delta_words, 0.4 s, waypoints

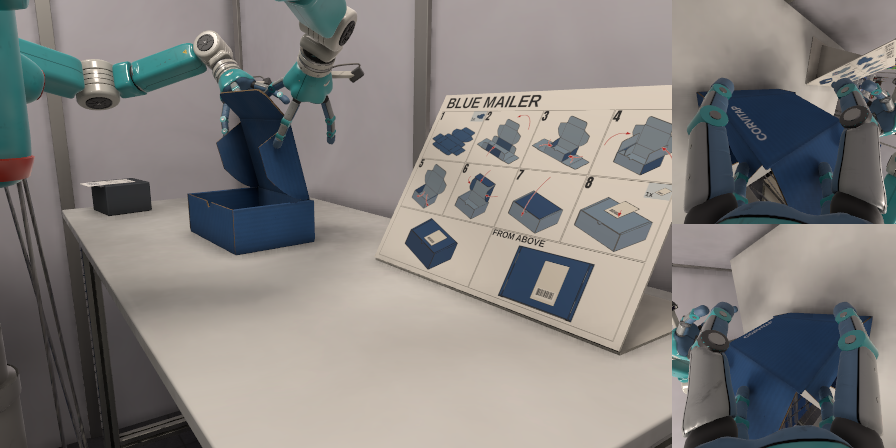R -72 15 996, -29 69 66, -42 53 -74, 126, tips 0 -73 123, 73 0 123, 0 74 123, -73 0 123. L -168 15 1138, 50 70 -51, 85 -53 10, 126, tips 0 73 123, 73 0 123, 0 -73 123, -73 0 123. Base. Camera 244, 0 21 98, 100 2 0

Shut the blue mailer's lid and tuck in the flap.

R left 21 down 6 near 15 tipaway 6 tipright 9 close 1t500500500i500500500m500499500r501500500 L left 21 down 5 near 14 tipaway 5 tipright 9t500500500i500500500m500502500r501500500 B500500500
